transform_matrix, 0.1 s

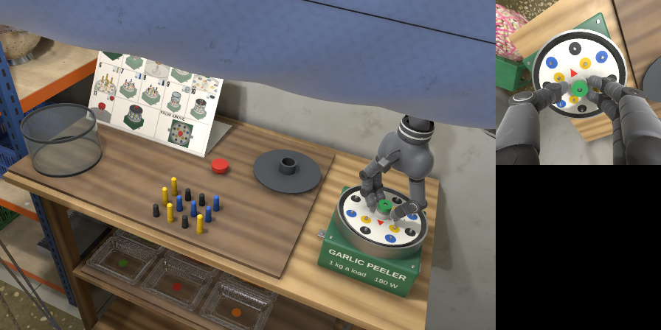R 797 -483 157, 0 0 -100, 15 99 0, 32, tips 0 -28 177, 15 26 178, -15 26 178. Camera 114 -702 752, 57 53 -63, 72 -69 7
matrix: -0.989 0.150 0.003 0.797 0.150 0.989 0.000 -0.483 -0.003 0.001 -1.000 0.157; gripper: 0.032; thumb: 0.000 -0.028 0.177; index: 0.015 0.026 0.178; middle: -0.015 0.026 0.178

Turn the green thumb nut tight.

matrix: -0.964 -0.265 0.001 0.798 -0.265 0.964 0.003 -0.484 -0.002 0.002 -1.000 0.158; gripper: 0.031; thumb: 0.000 -0.028 0.176
